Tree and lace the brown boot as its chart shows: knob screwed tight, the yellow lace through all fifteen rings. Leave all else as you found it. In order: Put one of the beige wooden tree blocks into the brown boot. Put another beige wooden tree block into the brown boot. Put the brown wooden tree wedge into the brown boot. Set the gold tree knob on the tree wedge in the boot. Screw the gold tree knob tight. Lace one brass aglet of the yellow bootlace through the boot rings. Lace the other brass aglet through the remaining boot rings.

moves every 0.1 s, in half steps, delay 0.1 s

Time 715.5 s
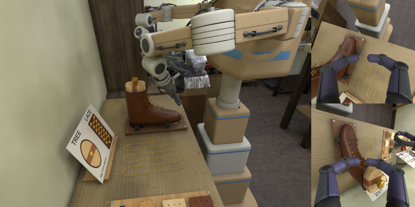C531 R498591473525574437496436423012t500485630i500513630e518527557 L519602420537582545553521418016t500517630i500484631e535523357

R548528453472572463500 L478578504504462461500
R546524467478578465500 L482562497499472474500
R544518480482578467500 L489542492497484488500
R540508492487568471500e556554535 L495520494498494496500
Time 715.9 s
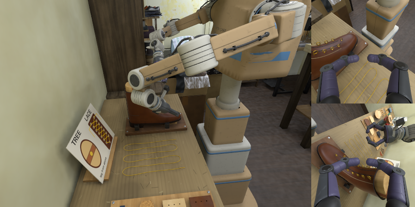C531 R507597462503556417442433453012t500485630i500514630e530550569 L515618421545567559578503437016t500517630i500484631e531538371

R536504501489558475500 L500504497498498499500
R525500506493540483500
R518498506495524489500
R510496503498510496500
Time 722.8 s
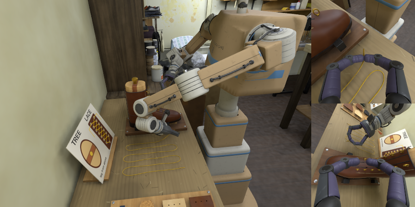C531 R514614462475551418416446493012t500485630i500514630e552593570 L517648425548567557576500435000t500509630i500494631e531565383

R501460498e502464494 L504458501e501462506
R501460498e502464494 L504456501e501462506
R503458500e502464494 L506458499e501462506
R503458500e504464495 L506458499e502464504
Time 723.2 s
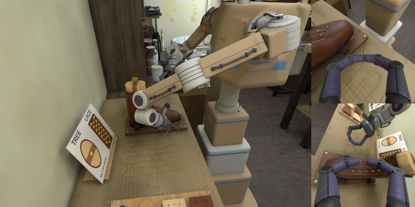C531 R514605462475551418416446493012t500485630i500514630e553585569 L517639425548567557576500435000t500509630i500494631e531557384

R503462500e505466494 L504460501e501464506
R503472500e509470494 L503470500e503470512
R503484500e509484494 L506484499e503486512
hold
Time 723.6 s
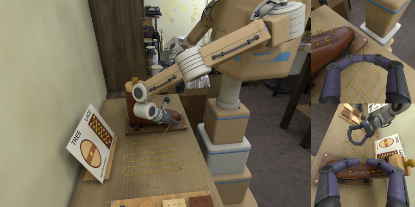C531 R514598462475551418416446493012t500485630i500514630e554578568 L517632425548567557576500435000t500509630i500494631e531549384

hold
hold
hold
R504516498 L505498506503490507500
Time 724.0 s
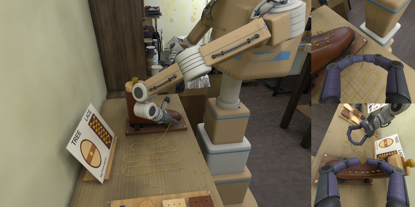C531 R514598462475551418416446493012t500485630i500514630e555578568 L517632425548567557576500435000t500509630i500494631e531548385

R504536495 L509500514503482512500t500497498i500505497
R503546492 L509500519506474519500t500496497i500506496
R503552492 L505498521509466526500t500495497i500508495
R505558494 L501498526509460531500i500509495
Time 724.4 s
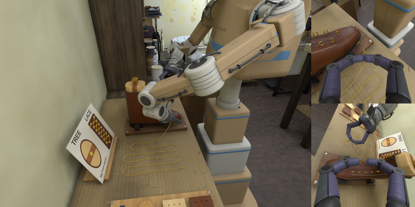C531 R514607461475551418416446492012t500485630i500514630e558580567 L518633429532569565585510448000t500509630i500494631e537552369

R505562494 L501500533512454535500t500494496i500510494
R502566494 L501502543513450537500t500493496i500511493
R501568496 L502502548515448538500t500492495i500512492e597554461
R501566496 L501502553513452534500
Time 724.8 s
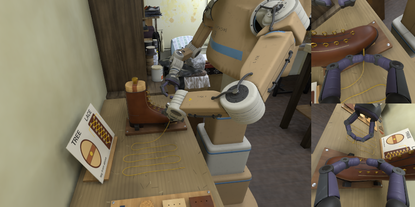C531 R514621459475550417416446492012t500485630i500514630e564584564 L516634436490567574591537480000t500509630i500494631e558564350

R502564494 L500506562511458530500
R498554496 L495510558509470521500i500513492
R491540499 L492516541505484511500
R493522500 L494512525501494506500
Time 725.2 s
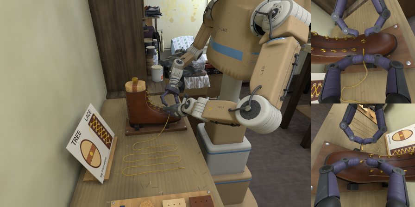C531 R514635458475550417416446493012t500485630i500514630e566587559 L514636447459557571585553506000t500509630i500494631e571575352

R498508499 Lt500493496i500511493
Lt500496497i500507495
L504498501t500496498i500506496
hold
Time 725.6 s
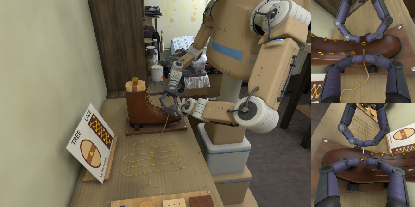C531 R513637458475551417416446492012t500485630i500514630e566588557 L513637449457556571584555507000t500509630i500494631e572578355

hold
hold
R499498502 L499498502
hold
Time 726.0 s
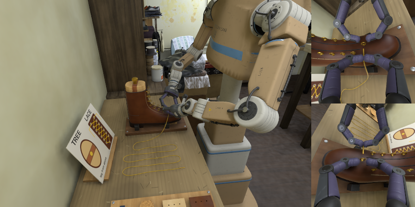C531 R513637458475551418416446493012t500485630i500514630e566588557 L513637450457556571584555507000t500509630i500494631e572578355

hold
L502498501
L503498507
L503498512501500498500
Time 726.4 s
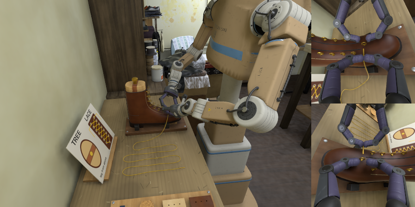C531 R512637458475551418416446493012t500485630i500514630e565588557 L513637450457556571584555507000t500509630i500494631e572578355

R503498502 L503498512
R502498504500502500500 L501498508
L501498508
L501496508
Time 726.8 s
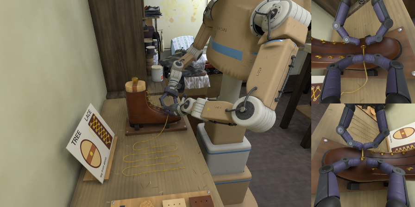C531 R512637458474551418416446493012t500485630i500514630e566588557 L513637452458556571584554508000t500509630i500494631e571579357

L501496513
L500496517
L501498516
L501498513
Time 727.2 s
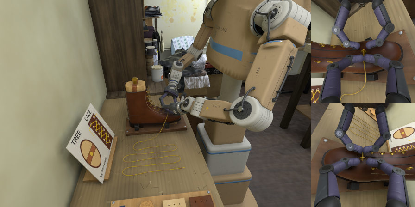C531 R512637458474551418416446493012t500485630i500514630e566588557 L513637455458556571584554508000t500509630i500494631e570580359

L503498507
L502496504
hold
hold
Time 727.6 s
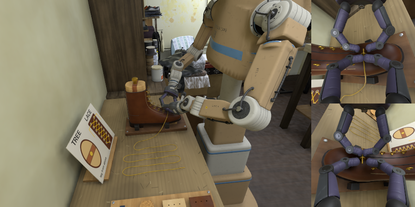C531 R512637458474551418416446493012t500485630i500514630e566588557 L513637456458556571584554508000t500509630i500494631e570580360

Rt500505500i500495500
hold
Rt500505500i500495500
Rt500504500i500495500
Rt500503500i500495500
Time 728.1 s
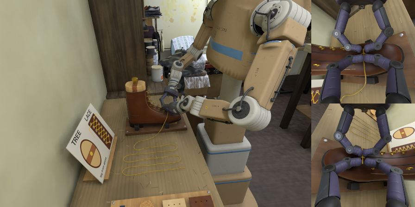C531 R512637458474551418416446493004t500490630i500510630e566588557 L513637456458556571584554508000t500509630i500494631e570580360

Rt500503500i500495500
Rt500504500
Rt500502499i500496498 L503498500
Rt500504496i500492494
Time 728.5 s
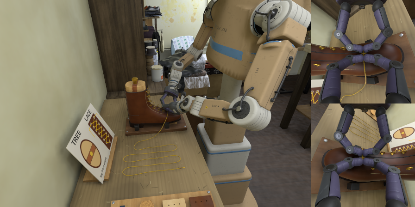C531 R512637459474551418416446493000t500492631i500507631e566588557 L513637456458556571584554508000t500509631i500494631e570580360

Rt500507494i500488491
hold
Rt500508495i500488492 Lt500497498i500505497
Lt500499499i500502499
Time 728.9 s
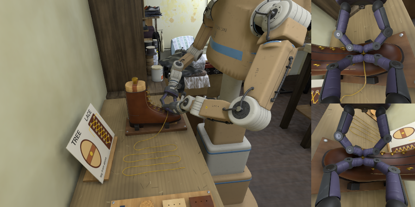C531 R513637458474551418416446493000t500492630i500506631e566588557 L513637456458556571584554508000t500509630i500494631e570580360

Lt500501500i500499500
Lt500504500i500497500
Lt500508501i500490500
Lt500507500
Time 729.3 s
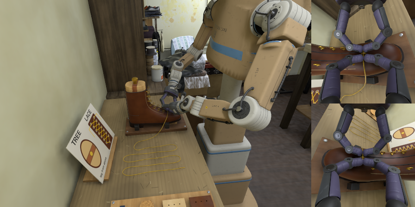C531 R512637458474551418416446493000t500492630i500506631e566588557 L513637456458556571584554508001t500511630i500493631e570580360

hold
Lt500501499
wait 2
R503498502 L503496500i500500499
R503494512 L509486501
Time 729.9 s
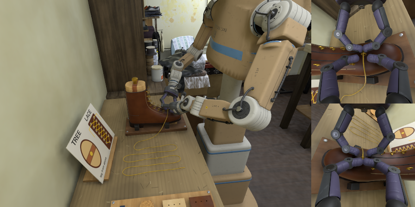C531 R512637458474551418416446493000t500492630i500506631e566588557 L513637456458556571584554508015t500516630i500484631e570580360

R504490522502500501500 L516474502
R507486525507504507500 L521468505503502500500
R511484525515510513500 L521468508508506496500
R515480523522516518500 L513476517517516490500
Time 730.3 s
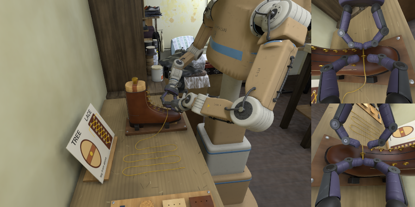C531 R513636462472552419417444493000t500492630i500506631e568587561 L515633457458556572584553508015t500516630i500484630e571579358

R515476523527520524500 L502484524524524483500
R515474523529522525500 L496490529531532478500
R516478522525520523500e554512490 L497492532532534476500
R513484517519516518500e543510484 L497494528527530480500
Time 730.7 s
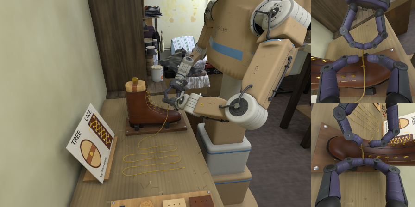C531 R515632468453560435426433492000t500492630i500506631e578588563 L517629462477546585590543501015t500516630i500484630e565577360

R509490511513512512500 L500496524521522485500
R506494505 L499502522513512492500
R504496501 L500508517505506496500
L500506510
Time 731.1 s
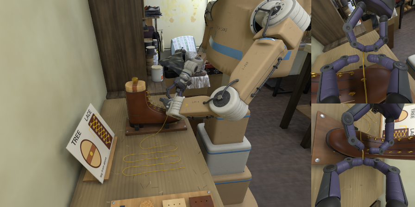C531 R517630471443561446432428491000t500492630i500506631e585590561 L517629468496533594594532492015t500516630i500484630e557576369

hold
hold
hold
hold
hold
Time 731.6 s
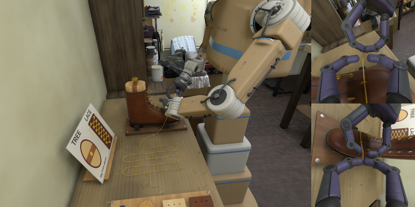C531 R517630471442561446432428491000t500492630i500506631e586590561 L516630469498533594594532491015t500516630i500484630e555576371

R503498500 L501498498
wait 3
R501498498 L502498501t500495500i500505500
L503500502
hold
Lt500496500i500505500
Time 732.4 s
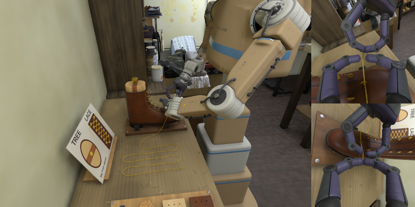C531 R517630471442561446432428491000t500492630i500506631e586590561 L517631469498533594594532491007t500512630i500488630e555576371

Li500505500
Lt500497500i500505500
Lt500496500i500505500
Lt500496500
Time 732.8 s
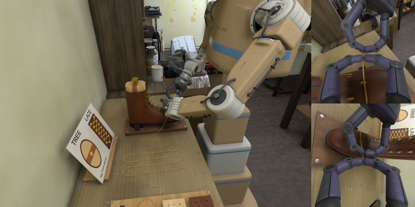C531 R517630471442561446432428491000t500492630i500506631e586590561 L517631469498533594594532491000t500509630i500493631e556576371

Rt500506496i500490494 Lt500500499i500502499
Rt500502499i500497498 Lt500495496i500509494
Rt500499500i500501500 Lt500492494i500515490
Rt500497500i500503500 Lt500490493i500516489
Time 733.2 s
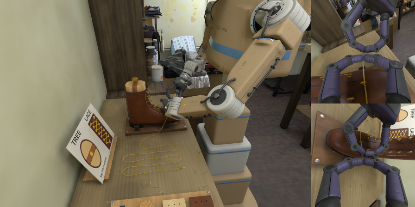C531 R517630471442561446432428491000t500492630i500506631e586590561 L517630469498533594594532491000t500508630i500493631e556576371

Rt500494500i500506500
Rt500494500i500507500
hold
hold
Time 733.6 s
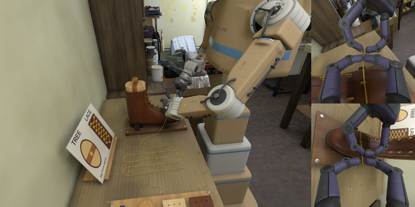C531 R517630471442561446432428491009t500486630i500512631e586590561 L517631469498533594594532491000t500508630i500494631e556576371

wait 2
R503496502
R505492513
R506490522498500499500 L500496500499498502500
R502492514490498490500 L498496496492494501500
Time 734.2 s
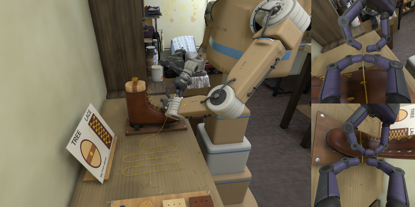C531 R517629472442561446432428491012t500485630i500514631e586589562 L517631469498533594594532491000t500508630i500493631e556576371

R492496501480496480500 L498494489482488502500
R483502490470488473500 L494492481469480502500e507488463
R477508484461480469500 L489490475459474502500
R475510480455472467500 L485488472452470505500
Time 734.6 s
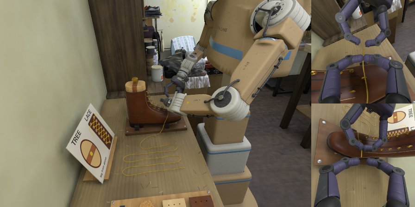C531 R515629472452559435424435498012t500485630i500514631e579586568 L515630467489546588595532495000t500508630i500493631e557575366

R473510476452466468500 L487488471449468505500
R473510473454464472500 L487490471448468504500
R471510472458466477500 L485494472452470505500
R474518474471474482500 L483508476466480503500
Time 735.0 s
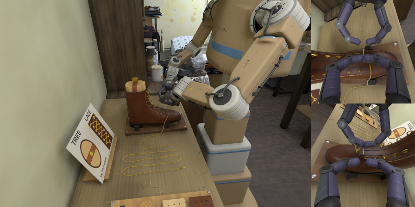C531 R510631467482540410411454498012t500485630i500514631e562583564 L511629460469573561593535505000t500508630i500493631e554572365

R480522480484484488500 L485520479479488502500
R491514489 L494514488
L502504497497498500500
hold
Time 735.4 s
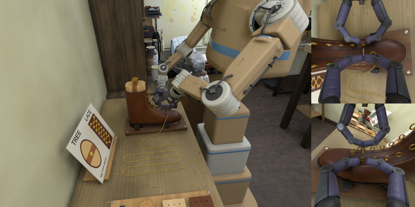C531 R506635462497527404408461492012t500485630i500514631e548581552 L508632455462581544592538508000t500508630i500493631e551572370

R502498501
hold
R501498498
hold
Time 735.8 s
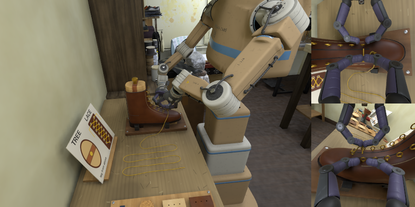C531 R506635463497527404408461492012t500485630i500514631e548581552 L508632456462582544592538509000t500508630i500493631e551572370

L499500502499498502500
R503498500498498499500 L496504505
R502498501 L496506505
L498502506
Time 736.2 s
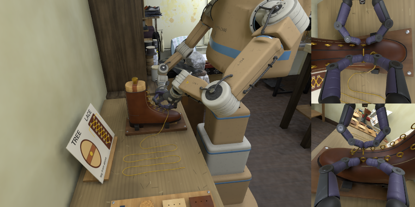C531 R506636462497527404408462492012t500485630i500514631e548581551 L507633456461582543592539509000t500508630i500493631e551572371

L501500506500498500500
R503498500498500499500 L501500508
L501502513
L499502514
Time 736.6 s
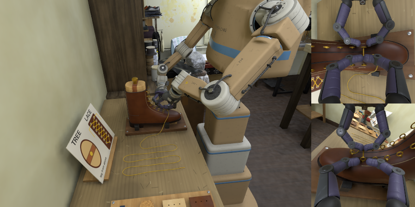C531 R506636462498526403408462492012t500485630i500514631e547580550 L507634458461582542592539510000t500508630i500493631e551573373

L501500513
L500498510
L501498506
L502498501
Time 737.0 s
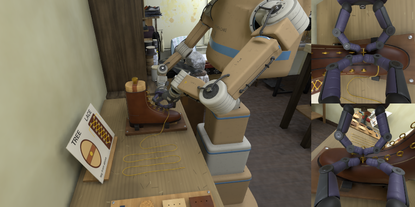C531 R506636462498526403408462492012t500485630i500514631e547580550 L506635460461582542592539510000t500508630i500493631e550574375

hold
hold
R502496501t500506500i500495500
hold
R502496501t500506500i500495500
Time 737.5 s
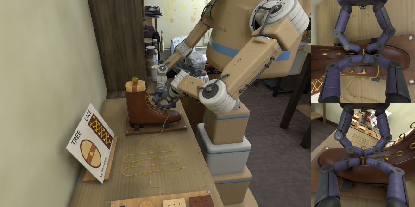C531 R506636463498526403408462492008t500488630i500512631e547580550 L506635461461582542592539510000t500508630i500493631e550574376

Rt500504500i500494500
Rt500503500i500494500
Rt500504500
Rt500501498i500497497
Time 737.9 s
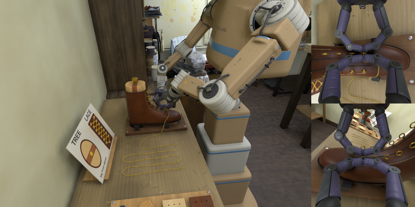C531 R505635463498526403408462492000t500492631i500507632e547580550 L506635461461582542592539510000t500508630i500493631e550574376

Rt500504496i500492494
Rt500507494i500488491
hold
Rt500509493i500486490 Lt500495497i500509495
Rt500510493i500485489 Lt500500499i500501500
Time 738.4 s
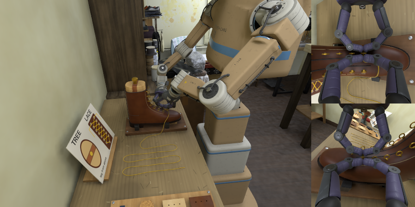C531 R505635463498526403408462492000t500492630i500506631e547580550 L506635461461582542592539510000t500508630i500494631e550574376

Ri500484489 Lt500502500i500498500
Lt500505500i500495500
Lt500508501i500491500
Lt500506500
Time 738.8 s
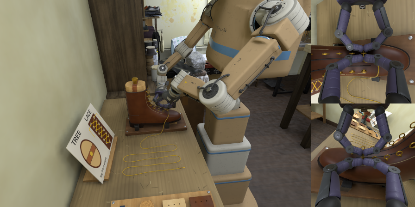C531 R505636463498526403408462492000t500492630i500507631e547580550 L506635461461582542592539510001t500510630i500492631e550574376

hold
hold
hold
hold
R503500507 L504492501i500500499
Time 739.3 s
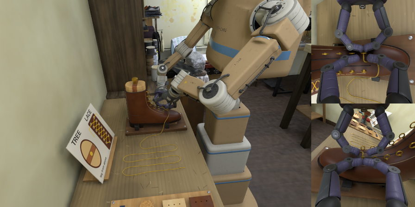C531 R505636463498526403408462492000t500492630i500507631e547580550 L506635461461582542592539510014t500516630i500485631e550574376

R499504519 L508482506e489492505
R495506531505502506500 L511472513
R492504541517504517500 L512466518502502501500
R495496548527506527500 L511468525512504501500
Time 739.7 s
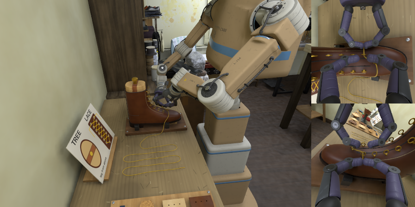C531 R505637467497527404408461492000t500492630i500507631e547580552 L507632462461582542592539510014t500516630i500485630e549573376

R497486552536510536500 L508474537525508503500
R497476552542512540500 L503478547538512505500
R501464550544512542500e543478573 L500480552546514508500
R505456545543512543500e538474564 L495482551549514508500
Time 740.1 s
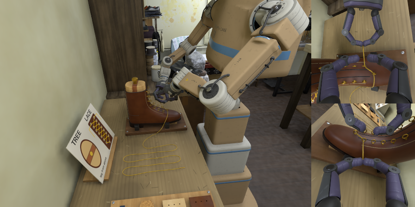C531 R503636478482549414419443485000t500492630i500507631e557579568 L509626471462573557592539511014t500516630i500485630e551574375

R512452538541512539500 L495482551550514509500
R518448537536510536500 L496482554550514509500
R519448536529508531500 L498482555549514508500
R514456535522506521500 L497486549543512509500
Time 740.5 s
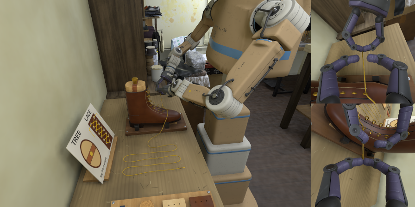C531 R504626488459563435437428471000t500492630i500507631e565574580 L507622483467546583591539515014t500516630i500485630e557579376

R505470533 L495492541534510507500
R501484526 L495498531524506505500
R502492511499500502500 L494504518
L497506510
